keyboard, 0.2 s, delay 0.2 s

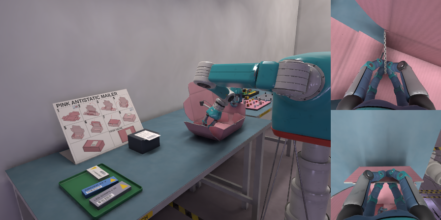R 417 366 1342, 0 100 -1, 1 -1 -100, 2, tips 0 -8 122, 8 0 123, 0 7 122, -7 0 123. L 203 433 1161, -47 87 16, -30 -33 90, 1, tips 0 6 122, 9 0 124, 0 -9 122, -6 0 122. Base. Camera 1282, -1 27 96, 100 5 0

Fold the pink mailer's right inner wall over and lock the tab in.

R> f1 i1 x2 L> x1 middle 0 0 -1
